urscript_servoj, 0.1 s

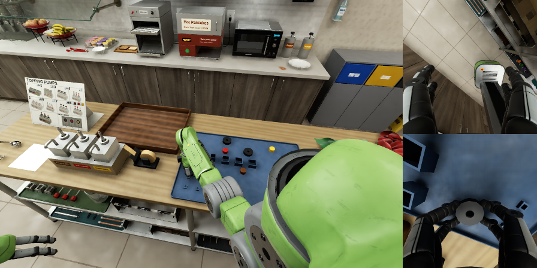R joints 11 5 52 32 145 108 -31, 555 -291 19, 0 0 -100, -97 26 0, 36, tips 19 -26 146, 18 27 146, -18 26 146, -18 -27 146. L joints 17 -17 80 54 70 -159 142, 469 318 189, 0 0 -100, 0 -100 0, 126, tips 18 74 147, 18 -74 147, -18 -74 147, -18 74 147. Torso joints 834. Base. Head -35 45. Camera 101 -47 803, 58 -41 -71, -57 -82 0
servoj([0.1956, 0.0937, 0.9069, 0.5563, 2.5391, 1.8874, -0.5348]) # right
rq_move(181) # right
set_thumb([0.019, -0.026, 0.146]) # right
set_index([0.018, 0.027, 0.146]) # right
set_middle([-0.018, 0.026, 0.146]) # right
set_ring([-0.018, -0.027, 0.146]) # right
servoj([0.3009, -0.3008, 1.4031, 0.9382, 1.2163, -2.7775, 2.4862]) # left
rq_move(0) # left
set_thumb([0.018, 0.074, 0.147]) # left
set_index([0.018, -0.074, 0.147]) # left
set_middle([-0.018, -0.074, 0.147]) # left
set_ring([-0.018, 0.074, 0.147]) # left
set_torso([0.834])
set_base([0.000, 0.000, 0.0000])
set_head([-0.6110, 0.7845])

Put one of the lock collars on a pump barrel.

servoj([0.1962, 0.0919, 0.9088, 0.5572, 2.5386, 1.8885, -0.5360]) # right
rq_move(216) # right
set_thumb([0.019, -0.004, 0.138]) # right
set_index([0.018, -0.005, 0.132]) # right
set_middle([-0.018, -0.006, 0.133]) # right
set_ring([-0.018, 0.004, 0.133]) # right
set_base([0.000, 0.000, -0.0001])
